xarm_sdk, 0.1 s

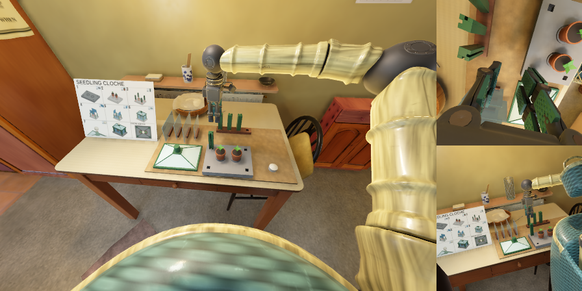R 692 74 934, -1 0 -100, -100 6 1, 38. Camera 130 7 1320, 69 7 -72, 9 -100 0
arm.set_servo_cartesian([692.3, 74.1, 933.5, 179.6, 0.1, -93.6])
arm.set_gripper_position(290)

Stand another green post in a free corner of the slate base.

arm.set_servo_cartesian([743.9, 63.9, 933.4, 180.3, -0.3, -96.8])
